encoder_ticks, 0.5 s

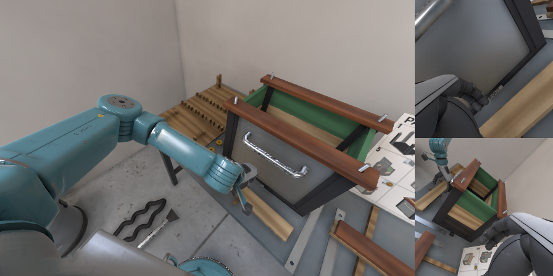R joints 78 93 -44 88 120 -90 -48, 405 -501 339, 0 0 -100, 64 77 0, 60, tips 15 9 125, 23 84 125, 6 84 125. L joints 83 21 -105 116 28 -70 83, 428 -8 48, 0 0 -100, -89 46 0, 64, tips 15 -8 124, 24 -86 126, 6 -86 125. Torso joints 236. Base. Head 20 49. Camera 171 27 559, 62 23 -75, 35 -94 0
2937,3108,1549,3051,3413,1022,1497,60,15,9,125,23,84,125,6,84,125,2996,2290,849,3369,2366,1250,2987,64,15,-8,124,24,-86,126,6,-86,125,236,0,0,2048,2278,2602

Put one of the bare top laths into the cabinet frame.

2937,3108,1549,3051,3413,1023,1497,60,15,9,125,23,84,125,6,84,125,2978,2295,841,3363,2341,1256,2994,63,15,-8,124,24,-86,125,6,-86,125,236,0,0,2048,2277,2602
